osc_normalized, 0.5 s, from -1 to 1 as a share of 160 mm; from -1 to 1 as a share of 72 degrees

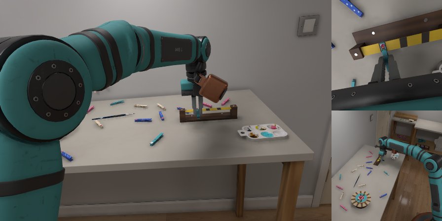R 849 -108 51, 0 0 -100, 32 -95 0, 9. Camera 130 -291 386, 84 36 -40, 36 -93 -9

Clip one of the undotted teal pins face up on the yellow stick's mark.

[0.002, 0.009, -0.001, -0.001, 0.005, -0.001, 0.45]
